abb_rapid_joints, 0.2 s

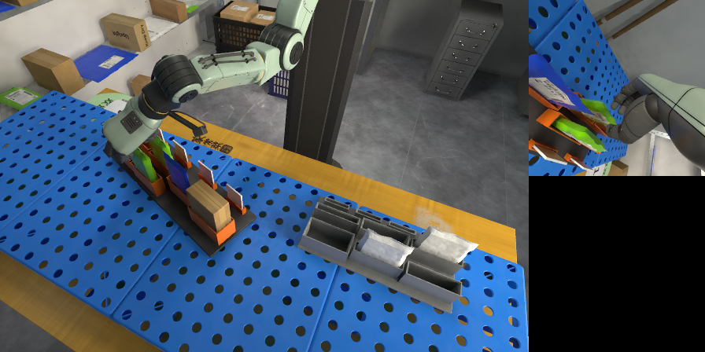R joints 21 29 79 -37 -81 -8, 616 -362 249, -44 -47 -77, 83 -53 -15, 33, tips 20 30 148, 31 82 150, 8 82 150, -13 49 79. Torso joints 730. Camera 1048 94 774, -62 -18 -76, -29 96 1
MoveAbsJ [21.1,28.7,79.3,-36.8,-81.2,-7.9], vmax, fine, tool0;
g_MoveTo 33.2;
Set_thumb [19.6,29.8,148.2];
Set_index [30.8,82.4,149.7];
Set_middle [8.1,81.9,149.6];
Set_ring [-13.3,48.6,79.3];
Set_torso [730.0];

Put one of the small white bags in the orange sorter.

MoveAbsJ [19.3,28.7,85.1,-37.0,-86.2,-10.2], vmax, fine, tool0;
Set_thumb [19.7,29.9,148.2];
Set_index [30.8,82.5,149.7];
Set_middle [8.1,82.0,149.6];
Set_ring [-13.2,48.6,79.5];
